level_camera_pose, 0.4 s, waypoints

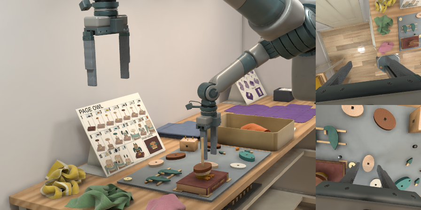R 192 614 1943, 0 100 0, 56 0 83, 68. L -137 197 1329, 0 100 0, 55 0 83, 128. Base. Camera 680, -1 20 98, 100 3 0
R548654736500600500556500583068 L466549582500600500555500583128 B500500500

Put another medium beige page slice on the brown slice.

R548664736
